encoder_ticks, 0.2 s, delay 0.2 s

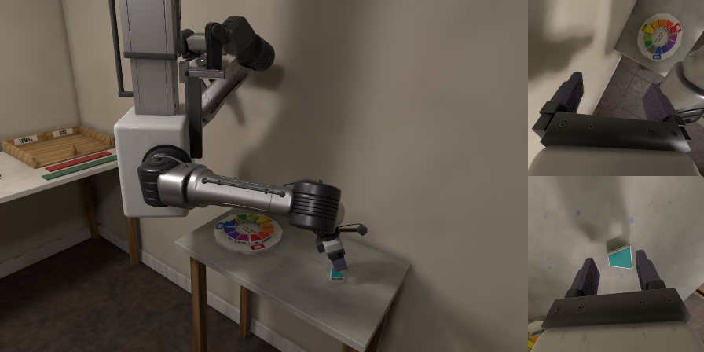R joints 97 31 -125 105 -120 56 -89, 550 -153 851, 39 -2 -92, -5 -100 0, 59. L joints 134 -14 43 137 40 111 -164, 130 374 1297, 50 -4 -87, -39 -90 -18, 94. Torso joints 465. Base. Camera 181 -1030 1534, 12 91 -41, 99 -11 5
3148,2400,627,3247,683,2682,1036,59,3573,1891,2541,3602,2498,3316,181,94,465,0,0,2048

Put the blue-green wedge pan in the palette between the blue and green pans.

3141,2403,627,3236,679,2680,1045,59,3573,1891,2541,3602,2498,3316,181,94,465,0,0,2048
